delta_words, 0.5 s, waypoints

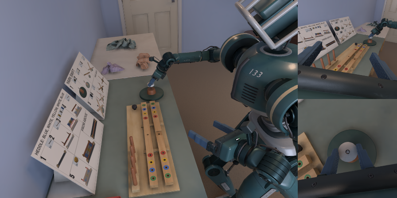R -45 695 1184, -55 82 16, 29 0 96, 40. L 138 477 502, -61 7 79, 78 25 58, 110. Base. Camera 786, -5 57 82, 100 8 0

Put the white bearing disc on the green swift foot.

R right 1 down 27 near 1 tipaway 0 close 10 L right 0 B500500500
